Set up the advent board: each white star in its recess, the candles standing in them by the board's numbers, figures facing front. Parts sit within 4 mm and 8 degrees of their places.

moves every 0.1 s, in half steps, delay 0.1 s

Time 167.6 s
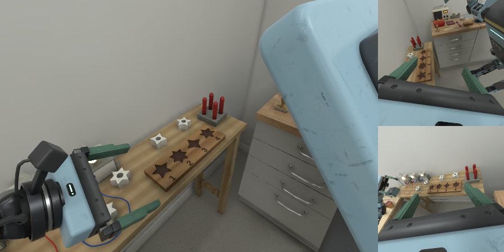C539 R584555371412539528539523589110e687586371 L480572302566540564554534423110e460606217

hold
R500494500 L500494500
R500480498e502482498 L500480498e503486507
R502464498e503466496 L502464498e504472509
R502452498502500500500e507450493 L502450498e504460509
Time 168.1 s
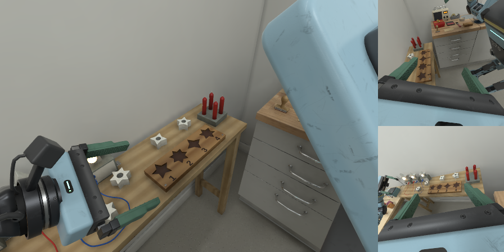C539 R584552371412539528538523589110e687584371 L480569302566540564554534423110e461605217

R500448498e510442490 L500448500e504456511
R500448500e510442490 L500448500502500500500e504454509
R500452500e508448491 L500454500e505456505
R500458502e507452493 L500458500e505456503
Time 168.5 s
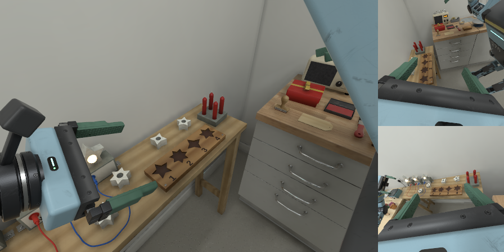C539 R585541371412538528538522590110e689572369 L480557302566539564553535423110e461595219

R500462502e505456495 L500462502e506458501
R498474502e500472500 L498476502498500500500e507466497
R498492502498500500500 L498492502
L500502502
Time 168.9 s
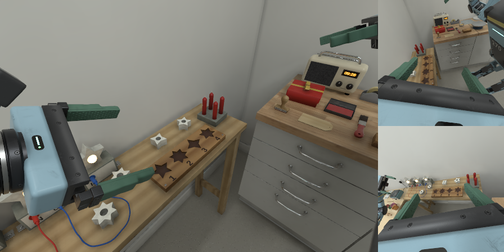C539 R585534371412538528539522590110e690563368 L480551302566540564553535423110e463587219

hold
R500496500 L500496500
hold
B501500501
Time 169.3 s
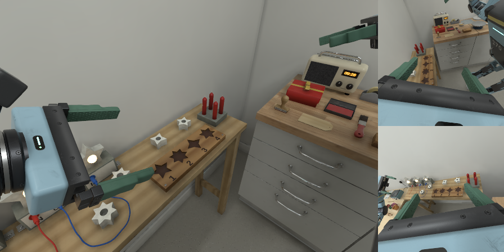C539 R584534371412539528539523589110e690563368 L480551302566540564554534423110e463587219

B510499509
B524498523
L495502505 B539498538
B548498545
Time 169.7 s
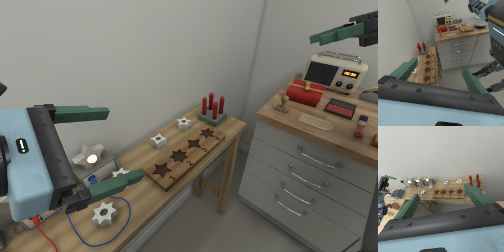C539 R576534374411538524535523591110e684563374 L474550301563540567557535425110e461587219

B547498544
B537498535
B521499521
hold
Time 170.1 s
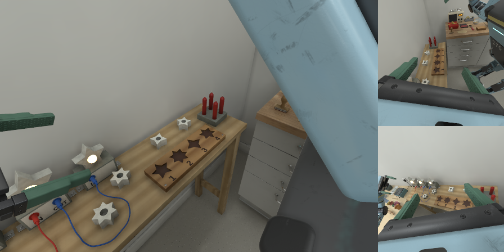C539 R547535385409539513524523594110e655563397 L455552300555540573565534432110e453587215

hold
hold
hold
hold
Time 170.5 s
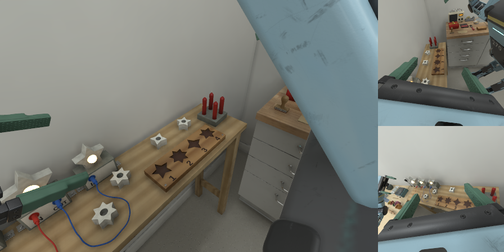C539 R548534384409539513523523595110e652563399 L456551299555540574566535433110e452587215

hold
hold
hold
hold
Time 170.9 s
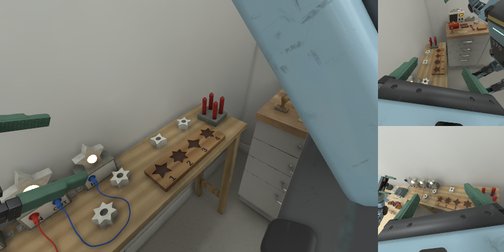C539 R547534384409539513523523595110e652563399 L456551299555540574566534433110e452587215

hold
hold
R500500502
R497502505498500502500
R494504511496500501500
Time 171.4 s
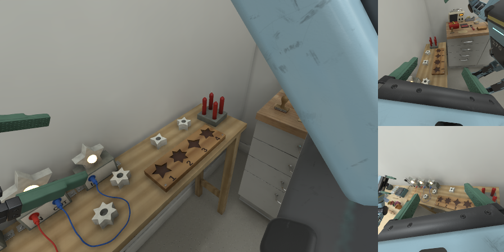C539 R547534385409539513523523595110e652563399 L455551299555540574566534433110e452587215

R491504514496500501500
R488504518495500503500
R485508521493500503500e488520508 Le500500500
R483512525491500502500e483522511
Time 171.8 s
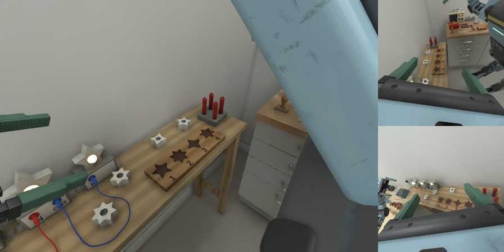C539 R545535388408538512523526594110e651565399 L455551299555540574566534433110e452587215

R478512526491500502500e483522513
R474518527489498504500
R470520528489498504500e481526510
R465524532489498502500e478516510
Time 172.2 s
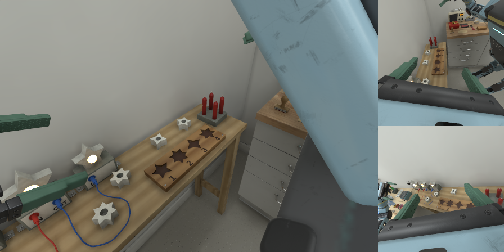C539 R540538393407537508521533592110e647570402 L455551299555540574566534433110e452587215

R461528531490498500500e473522513
R455534528490498500500e467522514
R450538526492498500500e467526514
R447542522492496500500e463524513
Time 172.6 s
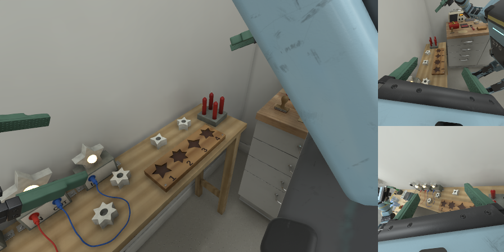C539 R532544400407537504520541589110e641574404 L455551299555540574566534433110e452586215

R441546518492496498500e456522513
R438548514495496497500e456516513
R435554507495494495500e457512511
R432558502497494493500e449512512
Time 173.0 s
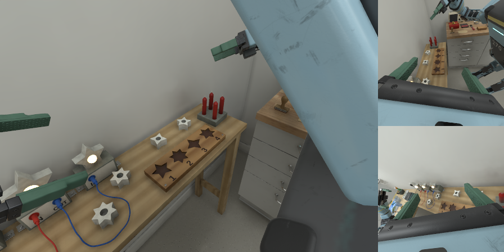C539 R521552404407537499517545587110e632579407 L456551299555540574566534433110e452587215

R429560498499494494500e447510511
R430564492502492492500e447506509
R431564488504492491500e449502508
R434564484506492491500e445496507
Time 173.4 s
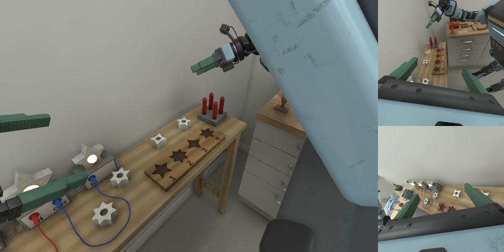C539 R504567404410543493515545588110e621581410 L455551299555540574566534433110e452587215

R437566481508492489500e448496506
R441564480511492488500e450494504
R445564478513492488500e453490502
R449564479515492489500e451488502
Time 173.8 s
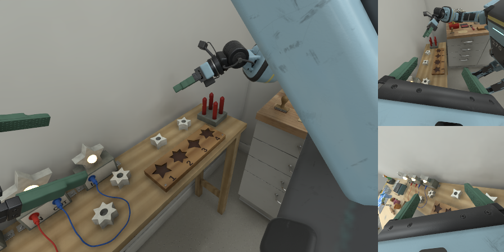C539 R490581400414550491513539591110e609580411 L455551299555540574566534433110e452586215

R455560482517492489500e455484501
R460558484517492489500e457482499
R466552487517492489500e460482498
R471552490517492489500e464486497
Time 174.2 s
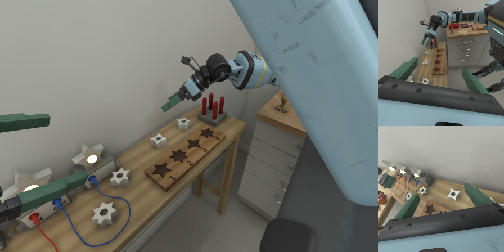C539 R479594396419558492510527596110e599577411 L455551299555540574566534433110e452586215

R475546493518494491500e466480497
R478542496518494493500e470482496
R484536499516494493500e474482497
R485530501514494493500e476486495
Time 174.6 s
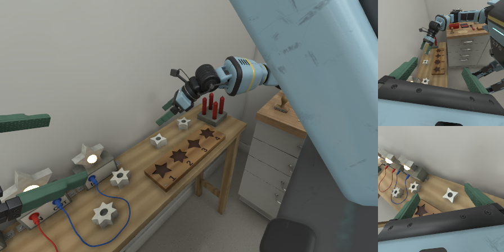C539 R474604394424565496506514599110e591574410 L455551299555540574566534433110e452587215

R489530504512496492500e480490496
R491520502511496496500e484486497
R495520503509498496500e488488498
R495510503507498497500e490490498
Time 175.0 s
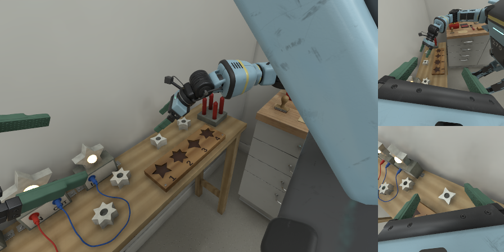C539 R471610395427568499503505600110e587571409 L455551299555540574566534433110e453586214

R498508502505498497500
hold
hold
R500500500
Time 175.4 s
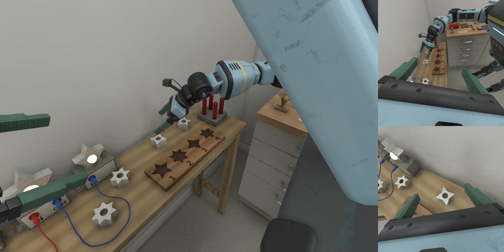C539 R470612395428570501502500600110e585569409 L455551299555540574566534433110e452586215

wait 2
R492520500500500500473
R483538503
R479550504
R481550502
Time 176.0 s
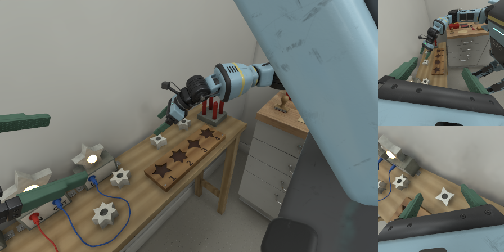C539 R469615395428570501502500600094e584572409 L456551299555540574566534433110e453586215

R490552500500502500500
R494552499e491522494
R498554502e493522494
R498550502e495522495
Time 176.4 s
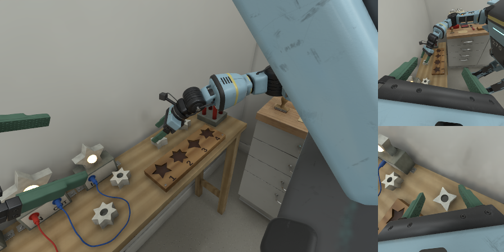C539 R466626396428570502503500600083e580577407 L455551299555540574566534433110e453586215

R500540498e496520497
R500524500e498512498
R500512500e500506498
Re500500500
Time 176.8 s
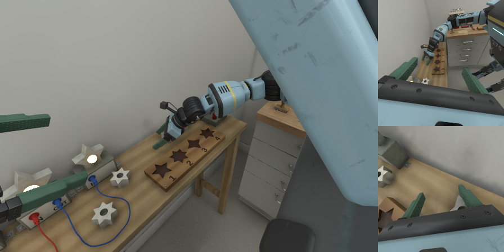C539 R465636396428570502503500600083e579581406 L455551299555540574566534433110e452587215

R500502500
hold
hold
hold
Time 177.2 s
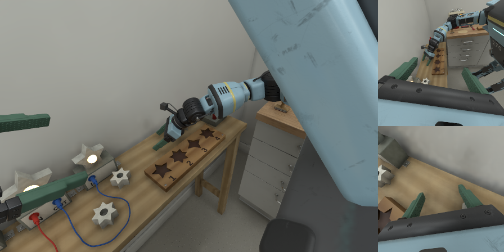C539 R465636396428570502503500600083e579581406 L455551299555540574566534433110e452587215

R502482500
R502466500
R506458499
R513462499
